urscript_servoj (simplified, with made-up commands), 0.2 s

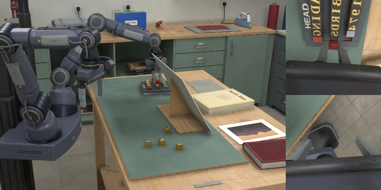R joints 1 -5 -4 90 -20 93 14, 342 -350 1093, -1 0 -100, -35 -94 0, 110. L joints -1 31 -9 74 -16 69 98, 553 312 948, 8 1 -100, 98 17 8, 23. Torso joints 435. Base. Camera 636 -1588 1587, -8 93 -36, 100 9 0
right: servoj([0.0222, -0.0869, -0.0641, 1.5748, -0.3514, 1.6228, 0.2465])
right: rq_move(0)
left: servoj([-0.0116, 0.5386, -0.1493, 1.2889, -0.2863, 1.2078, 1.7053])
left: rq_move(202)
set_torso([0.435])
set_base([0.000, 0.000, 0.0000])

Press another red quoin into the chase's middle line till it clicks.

right: servoj([0.0223, -0.0875, -0.0642, 1.5757, -0.3515, 1.6227, 0.2465])
left: servoj([-0.0078, 0.5558, -0.1536, 1.2877, -0.2911, 1.1842, 1.7217])
left: rq_move(255)
set_base([0.000, 0.000, 0.0003])
